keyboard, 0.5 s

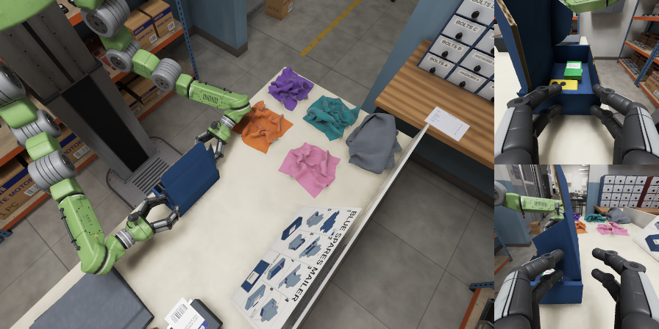R -280 870 293, 64 26 73, 76 -4 -65, 42, tips 18 -26 145, 18 31 147, -18 32 147, -18 -31 147. L -195 945 518, -59 35 -73, -77 2 64, 45, tips 19 31 146, 18 -30 146, -18 -31 147, -18 30 146. Base. Camera 1806, -2 89 45, 100 2 0

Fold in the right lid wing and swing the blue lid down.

R> d10 r2 w14 q1 z7 thumb 0 -3 1 L> x2 thumb -1 0 0 ring 0 -1 1
